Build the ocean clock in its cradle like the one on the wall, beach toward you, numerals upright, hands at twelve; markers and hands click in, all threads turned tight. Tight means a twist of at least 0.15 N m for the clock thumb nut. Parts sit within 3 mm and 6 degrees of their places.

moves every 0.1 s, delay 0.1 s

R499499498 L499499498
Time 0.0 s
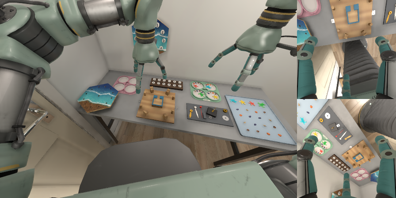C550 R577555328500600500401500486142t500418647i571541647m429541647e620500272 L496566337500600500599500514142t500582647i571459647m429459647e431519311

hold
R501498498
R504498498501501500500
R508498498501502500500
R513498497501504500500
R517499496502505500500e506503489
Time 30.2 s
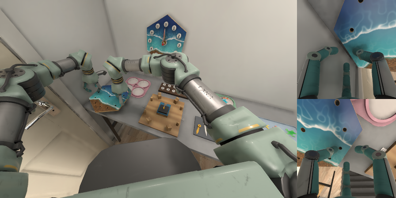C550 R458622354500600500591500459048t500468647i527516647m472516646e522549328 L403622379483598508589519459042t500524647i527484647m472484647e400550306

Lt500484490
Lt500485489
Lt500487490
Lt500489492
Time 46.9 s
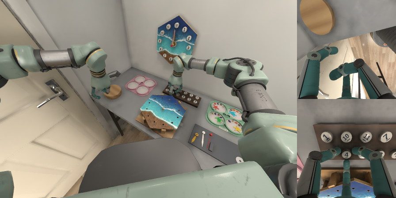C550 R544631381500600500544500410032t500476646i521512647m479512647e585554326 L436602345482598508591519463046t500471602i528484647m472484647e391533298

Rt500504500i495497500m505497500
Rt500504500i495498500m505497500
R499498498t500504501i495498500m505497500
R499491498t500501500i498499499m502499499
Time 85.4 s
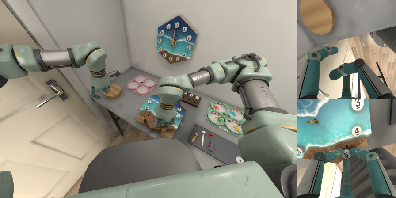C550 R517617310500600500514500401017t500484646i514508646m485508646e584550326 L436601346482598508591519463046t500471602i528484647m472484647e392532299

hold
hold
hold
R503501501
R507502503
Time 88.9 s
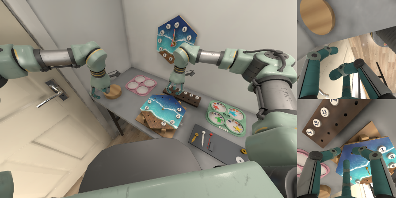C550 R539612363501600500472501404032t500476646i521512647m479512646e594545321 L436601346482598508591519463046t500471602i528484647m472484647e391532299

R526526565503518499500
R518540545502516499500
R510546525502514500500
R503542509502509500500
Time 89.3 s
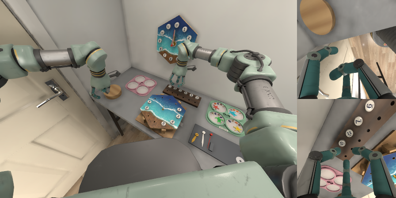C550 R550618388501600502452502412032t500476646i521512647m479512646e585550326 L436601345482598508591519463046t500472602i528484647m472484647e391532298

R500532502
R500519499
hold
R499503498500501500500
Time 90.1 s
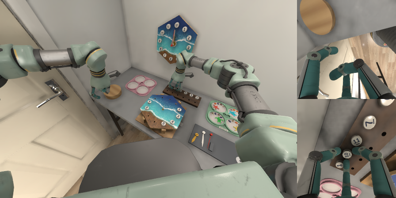C550 R551631391502600503444503417032t500476646i521512647m479512646e581558327 L436601345482598508591519463046t500471602i528484647m472484647e391532298

R499499497
Rt500504500i496497500m504498500
Rt500504500i495497500m504498500
Rt500504500i495498500m504498500
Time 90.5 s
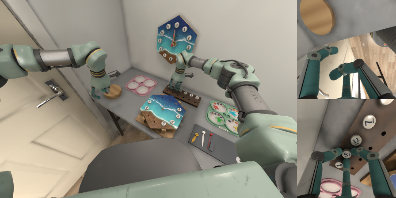C550 R550631391502600503444503417024t500480646i517510647m483510647e582558327 L436601345482598508591519463046t500472602i528484647m472484647e391532298

Rt500504500i495498500m504498500
Rt500501500i498499499m501499499
R500498498t500504498i493496496m506496496
R500492498t500508496i488493493m512493494
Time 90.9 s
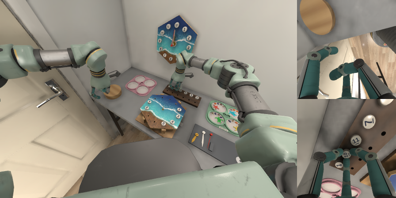C550 R550631391502600503444503417020t500482647i515509647m484509647e582558327 L436601345482598508591519463046t500471602i528484647m472484647e391532298

R499484498500502500500t500510495i486492492m514492493
R496472496500506500500i487492493m513493493
R491464492500511500500
R477462482500517500500t500506497i491495496m508496496
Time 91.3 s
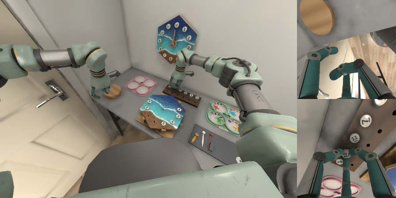C550 R550626390502600503442503419017t500483646i514507646m486508646e582556327 L436601345482598508591519463046t500472602i528484647m472484647e391532298

R463466471500523500500
R447475460500527500500t500502500i496499499m503499499
R438484453500530500500t500503500i495498498m504498499
R432490448500531500500t500498503i502502503m497502504
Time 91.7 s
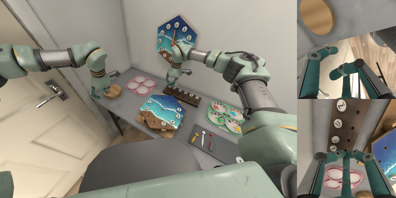C550 R538616382502600503424503435001t500489643i506503643m493504642e583550327 L436601345482598508591519463046t500471602i528484647m472484647e391532298

R432493447500531500500t500499503i502502504m498502504
R436496451500529500500t500500502i501501503m499501503
R451498462499522500500t500503501i498499501m502499501
R471499477499514500500t500504500i496498500m504498500
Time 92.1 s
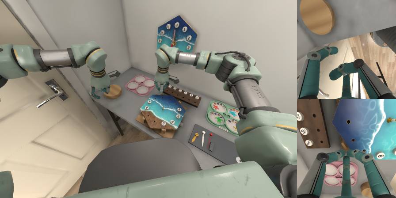C550 R517615366503600502407504463004t500489646i508504647m491505646e577550329 L437601345482598508591519463046t500471602i528484647m472484647e392532298

R488499489t500504500i496498500m504498500
Rt500505500m505498500
Rt500502499i496498498m503498498
Rt500505497i493496496m506497496
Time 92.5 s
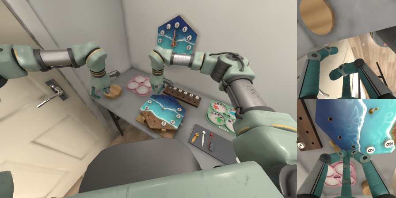C550 R512615363504600501404504471000t500492647i506504648m493504648e573551330 L437601345482598508591519463046t500472602i528484647m472484647e392532298

Rt500505497m506496496
R500494499t500501499i497498498m503499498
R501488499t500492500i506503499m494504499
R508485505500496500500t500485500i514508499m487508500
R518486511500491500500t500485500i515509500m487508500
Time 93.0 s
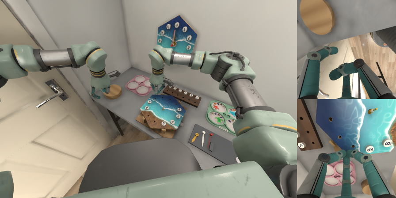C550 R512613362504600501404504471004t500488646i508504646m491505646e573551330 L437601345482598508591519463046t500471602i528484647m472484647e392532298

R530493521500485500500
R540501528500481500500m495503500
R550509536500477500500i502501500
R557513541501473500500
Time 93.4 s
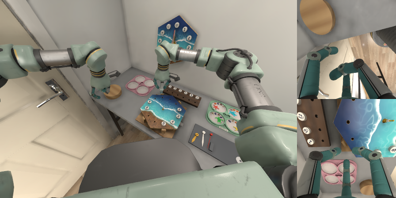C550 R521611369503600501410503456032t500476647i521512647m480512646e577548329 L437601346482598508591519463046t500472602i528484647m472484647e392532299

R562516544501471500500
R563518544501470500500
R556521539500472500500
R546524532501475500500
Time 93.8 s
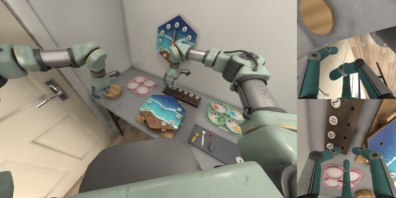C550 R540617383502600502428503431033t500476647i521512647m479512646e582549327 L436601345482598508591519463046t500471602i528484647m472484647e391532298

R531524521501481500500
R518522511501487500500
R508515504
hold
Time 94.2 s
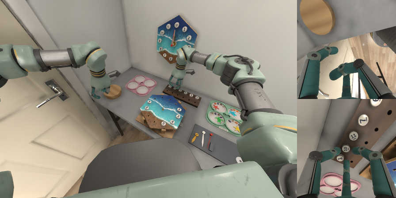C550 R550625390502600502443503418033t500476647i521512647m479512646e582553327 L436601345482598508591519463046t500471602i528484647m472484647e391532298

hold
hold
hold
hold
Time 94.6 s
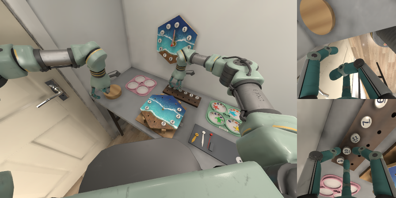C550 R551626391502600503444503417033t500476647i521512647m479512646e582555327 L436601345482598508591519463046t500472602i528484647m472484647e391532298

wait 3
R500498497
hold
R500498498
hold
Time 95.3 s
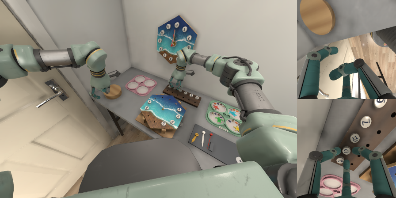C550 R551626390502600503444503417033t500476647i521512647m479512646e582555327 L436601345482598508591519463046t500472602i528484647m472484647e391532298

hold
R499503498
R499507498500499500500
R499511498
R500511499
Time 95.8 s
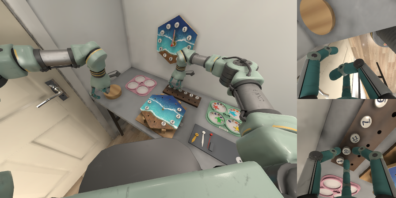C550 R550627390502600503444503417033t500476647i521512647m479512646e582555327 L436601345482598508591519463046t500471602i528484647m472484647e391532298

R500508499
hold
hold
hold
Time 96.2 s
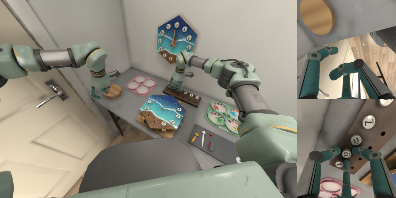C550 R550630391502600503445503417033t500476647i521512647m479512646e582557327 L436601345482598508591519463046t500472602i528484647m472484647e391532298

hold
R500500498t500505500i495497500m504498500
hold
R500500498t500505500m504498500
Rt500505500i495497500m504498500
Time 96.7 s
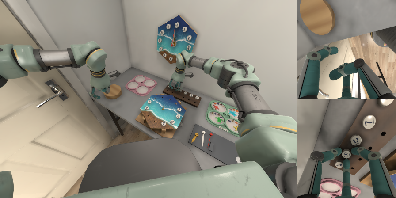C550 R550631391502600503445503417026t500479647i518511647m481511646e582558327 L436601345482598508591519463046t500471602i528484647m472484647e391532298

Rt500505500i495497500m504498500
R499498498t500505500i495497500m504497500
R499492498t500502499i496498498m503498499
R499484498500501499500t500506497i491495495m508495496
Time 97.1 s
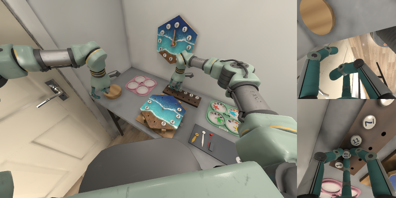C550 R550631391502600503445503417020t500483647i515509648m484510647e582558327 L436601345482598508591519463046t500471602i528484647m472484647e391532298

R496472496500504499500t500510494i487492491m513492492
R491464492500508500500t500511494i487492492m514492492
R477462481500512500500m513493493
R462466469500516500500
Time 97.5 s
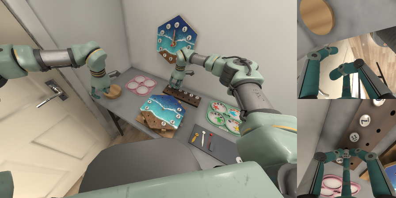C550 R549625390502600503442504418017t500484646i513508646m485508646e582554327 L436601345482598507591519463046t500472602i528484647m472484647e391532298

R446475458500518500500
R436483451500520500500
R431490447500521500500
R431492447500521500500
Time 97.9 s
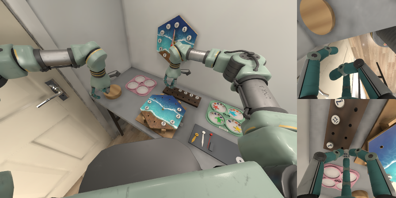C550 R535616379503600503428504430017t500484646i513508646m485508646e582549327 L436601345482598508591519463046t500471602i528484647m472484647e391532298

R436495450500520500500
R445499456499517500500
R460504467499513501500
R474508479499509501500
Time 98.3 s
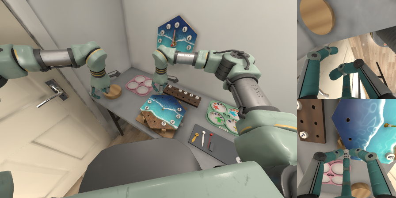C550 R515614364504600502415504447017t500484646i513508646m485508646e575549329 L437601345482598508591519463046t500472602i528484647m472484647e392532298

R487507489
hold
R499501497
R500500498
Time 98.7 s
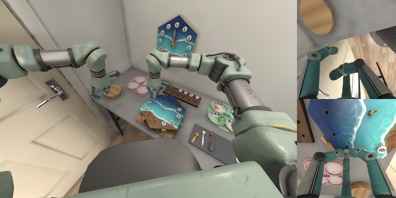C550 R508617359503600501411503454017t500484646i513508646m485508646e571552330 L437601345482598508591519463046t500471602i528484647m472484647e392532298

hold
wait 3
R501499500
Ri489492494m514494493
hold
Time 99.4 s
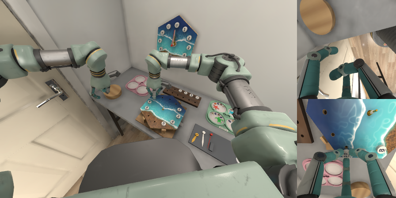C550 R508617359503600501411503454017t500484646i513508646m485508646e571552330 L437601345482598508591519463046t500471602i528484647m472484647e392532298

R501499499
hold
hold
R504500496
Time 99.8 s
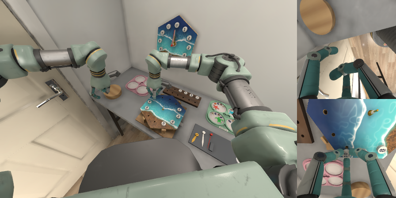C550 R508617359503600501411503454017t500484646i514507646m486509646e571552330 L437601345482598508591519463046t500472602i528484647m472484647e392532298

R507502494500499500500
R507504494i487493493m512492493
R505505496
R503505498
